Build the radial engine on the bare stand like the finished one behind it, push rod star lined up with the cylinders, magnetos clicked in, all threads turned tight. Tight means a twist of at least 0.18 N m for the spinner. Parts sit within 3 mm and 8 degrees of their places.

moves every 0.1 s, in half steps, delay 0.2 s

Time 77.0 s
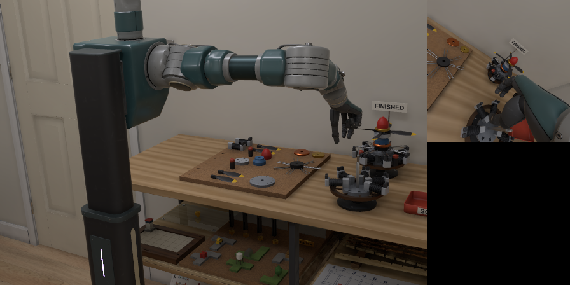C517 R589624652500600499565500576046t515517625i524577626m506577625r490540566l479539560e550554556

R417522612502494500500e533554591
R417522612502494500500e528548600
R419520610500494500500
R419522610500494500500
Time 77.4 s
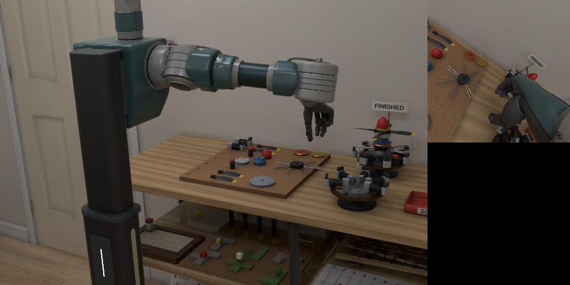C517 R573629675500600499562500579046t515517625i524577626m506577625r490540566l479539560e558566573

R419522610500494500500
R419522610500494498500
R419520610502494498500
R417520610502494500500e477536619
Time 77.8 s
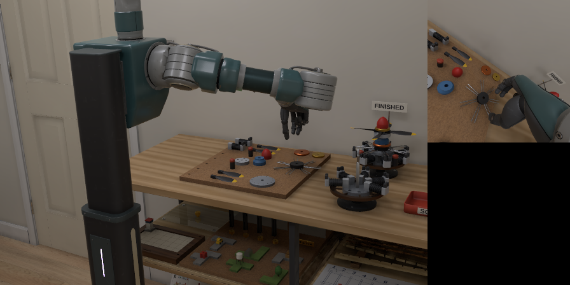C517 R557634697500600499558501581046t515517625i524577626m506577625r490540566l479539560e561576597

R419520610500494500500e469528618
R419520610e459526617
R420522608502496498500e447528614
R418522608502496500500e439524610
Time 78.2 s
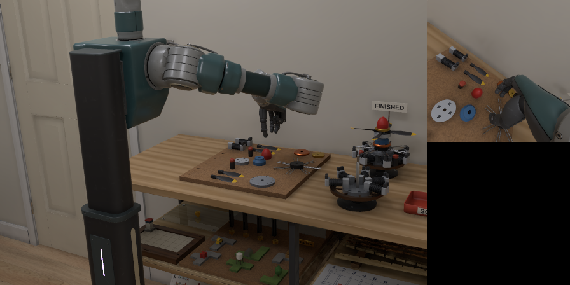C517 R543637718500600500555500583046t515517625i524577626m506577625r490540566l479539560e557584622

R420522608502494500500e432516609
R424526603
R431532593502496498500
R446540572
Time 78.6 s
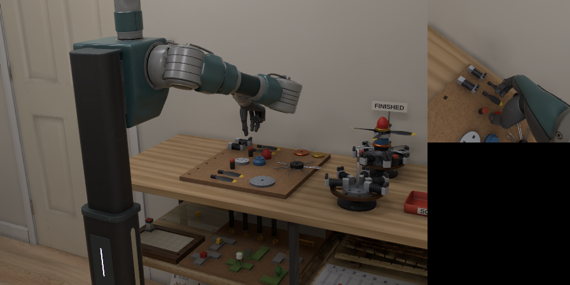C517 R524643743500600499552501585046t515517625i524577626m506577625r490540566l479539560e545589645

R464548547
R482546523500498500500
R491536507
R498520500
